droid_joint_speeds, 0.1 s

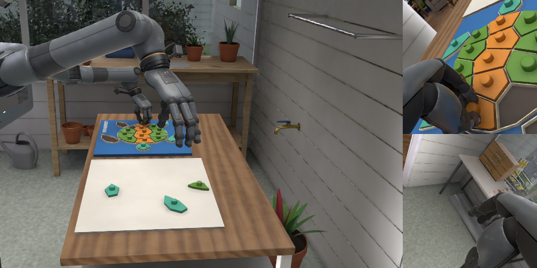R joints 92 60 -57 38 -123 85 -141, 739 -431 1230, 0 0 -100, 69 -72 0, 96, tips 17 -13 122, 29 106 123, 6 107 125, -18 107 121. L joints 6 66 12 44 99 -77 -82, 400 706 843, 2 -1 -100, -85 53 -2, 11, tips 16 -33 124, 25 -61 125, 6 -61 124, -14 -43 57. Torso joints 679. Base. Camera 870 -1325 1560, -8 93 -35, 99 10 4

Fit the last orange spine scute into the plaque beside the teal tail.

[0.00, 0.01, 0.00, 0.01, 0.00, 0.00, 0.00, 0.00, 0.000, 0.000, 0.000, 0.000, 0.000, 0.000, 0.000, 0.000, 0.000, 0.000, 0.000, 0.000, 0.01, 0.01, 0.00, -0.01, 0.00, -0.01, 0.00, 1.00, -0.007, 0.087, 0.027, 0.005, -0.048, 0.019, 0.000, -0.035, 0.017, 0.000, 0.000, 0.000, 0.000, 0.000, 0.000, 0.00]
